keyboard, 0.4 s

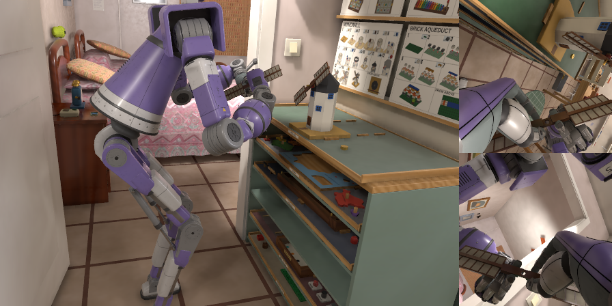R 116 245 1491, 15 24 96, -38 -88 28, 1, tips 15 36 124, 16 60 125, 7 44 65, -10 41 57. L 90 264 1519, -11 -25 -96, -40 -87 27, 6, tips 15 -33 124, 16 -62 126, 7 -45 63, -10 -43 55. Base. Camera 1235, 2 35 94, 100 -5 0

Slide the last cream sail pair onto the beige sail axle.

R> d3 s2 k2 l1 x1 middle 0 1 0 L> d4 f5 w24 i1 e1 l1 z10 thumb 0 7 0 index -1 -6 0 middle 0 1 9 ring 0 2 7
